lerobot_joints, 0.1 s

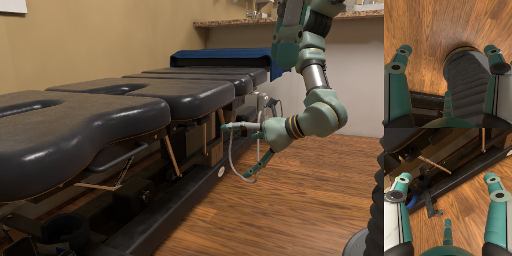R joints 17 45 -90 87 16 -113 -31, 312 -462 454, 51 -72 -46, -68 -1 -73, 142, tips 0 -82 147, 71 41 147, -71 41 147. L joints 91 9 -108 96 -116 86 -28, 452 -16 726, 0 0 -100, 0 -100 0, 142, tips 0 82 147, 71 -41 147, -71 -41 147. Torso joints 223. Camera 687 258 737, -29 -92 -27, -95 31 -3
{"right_j1.pos": 17.1, "right_j2.pos": 44.9, "right_j3.pos": -89.9, "right_j4.pos": 86.9, "right_j5.pos": 16.3, "right_j6.pos": -113.2, "right_j7.pos": -31.2, "right_grip.pos": 100, "right_thumb_x.pos": 0.0, "right_thumb_y.pos": -81.9, "right_thumb_z.pos": 146.7, "right_index_x.pos": 70.8, "right_index_y.pos": 40.9, "right_index_z.pos": 146.7, "right_middle_x.pos": -70.7, "right_middle_y.pos": 40.8, "right_middle_z.pos": 146.7, "left_j1.pos": 91.2, "left_j2.pos": 9.4, "left_j3.pos": -107.5, "left_j4.pos": 96.5, "left_j5.pos": -116.0, "left_j6.pos": 86.4, "left_j7.pos": -28.1, "left_grip.pos": 100, "left_thumb_x.pos": 0.0, "left_thumb_y.pos": 82.0, "left_thumb_z.pos": 146.6, "left_index_x.pos": 71.1, "left_index_y.pos": -41.0, "left_index_z.pos": 146.5, "left_middle_x.pos": -71.1, "left_middle_y.pos": -41.1, "left_middle_z.pos": 146.5, "t1.pos": 223.4}

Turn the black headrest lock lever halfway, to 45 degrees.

{"right_j1.pos": 18.4, "right_j2.pos": 42.6, "right_j3.pos": -97.4, "right_j4.pos": 76.1, "right_j5.pos": 7.1, "right_j6.pos": -110.2, "right_j7.pos": -34.0, "right_grip.pos": 100, "right_thumb_x.pos": 0.0, "right_thumb_y.pos": -81.8, "right_thumb_z.pos": 146.7, "right_index_x.pos": 70.7, "right_index_y.pos": 40.8, "right_index_z.pos": 146.8, "right_middle_x.pos": -70.7, "right_middle_y.pos": 40.8, "right_middle_z.pos": 146.8, "left_j1.pos": 91.2, "left_j2.pos": 9.4, "left_j3.pos": -107.5, "left_j4.pos": 96.5, "left_j5.pos": -116.0, "left_j6.pos": 86.4, "left_j7.pos": -28.1, "left_grip.pos": 100, "left_thumb_x.pos": 0.0, "left_thumb_y.pos": 82.0, "left_thumb_z.pos": 146.6, "left_index_x.pos": 71.1, "left_index_y.pos": -41.0, "left_index_z.pos": 146.5, "left_middle_x.pos": -71.1, "left_middle_y.pos": -41.1, "left_middle_z.pos": 146.5, "t1.pos": 223.4}
